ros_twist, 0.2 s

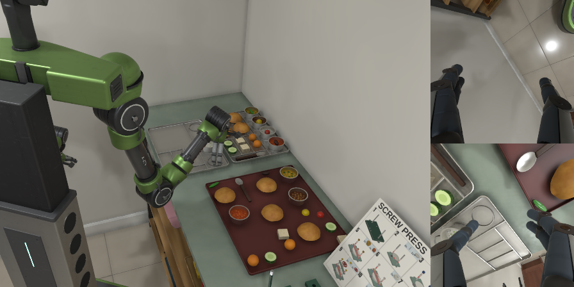R 499 -413 945, 1 0 -100, -100 -10 -1, 83, tips 0 -51 146, 12 50 147, -12 50 147. L 414 293 735, 37 7 -93, -93 11 -36, 126, tips 0 75 145, 12 -74 147, -12 -74 147. Base. Camera -820 -727 2002, 78 20 -59, 26 -96 3

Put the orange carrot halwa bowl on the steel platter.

right_twist: {linear: {x: -0.205, y: -0.121, z: -0.002}, angular: {x: 0.00, y: -0.02, z: -0.14}}
right_gripper: {position: 0.084}
right_thumb: {thumb_x: 0.000, thumb_y: 0.000, thumb_z: 0.000}
right_index: {index_x: 0.000, index_y: 0.000, index_z: 0.000}
right_middle: {middle_x: 0.000, middle_y: 0.000, middle_z: 0.000}
left_twist: {linear: {x: 0.000, y: 0.000, z: 0.000}, angular: {x: 0.00, y: 0.00, z: 0.00}}
left_gripper: {position: 0.126}
left_thumb: {thumb_x: 0.000, thumb_y: 0.000, thumb_z: 0.000}
left_index: {index_x: 0.000, index_y: 0.000, index_z: 0.000}
left_middle: {middle_x: 0.000, middle_y: 0.000, middle_z: 0.000}
cmd_vel: {linear: {x: 0.000, y: 0.000}, angular: {z: 0.00}}
